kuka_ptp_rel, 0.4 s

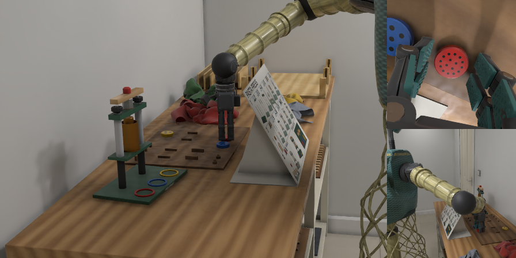R joints 113 110 41 124 -112 -72 50, 374 -585 34, 0 0 -100, -47 -88 0, 56. Torso joints 821. Base. Camera 1359 1244 643, -41 -87 -27, -90 44 -4

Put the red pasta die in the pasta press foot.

PTP_REL {A1 0.00, A2 -0.21, A3 -0.28, A4 -0.21, A5 0.01, A6 0.29, A7 0.03}
GRIP(30.8)
